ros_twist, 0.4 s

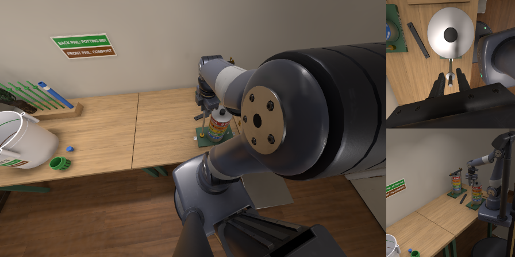R 309 -60 1077, 0 0 -100, -100 -1 0, 29. Base. Head -23 61. Camera 1 128 1555, 45 -19 -87, -38 -92 0

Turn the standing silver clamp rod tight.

twist: {linear: {x: -0.001, y: 0.000, z: 0.002}, angular: {x: -0.02, y: 0.01, z: 2.10}}
gripper: {position: 0.029}
cmd_vel: {linear: {x: 0.000, y: 0.000}, angular: {z: 0.000}}
head: {pan: 0.00, tilt: 0.00}
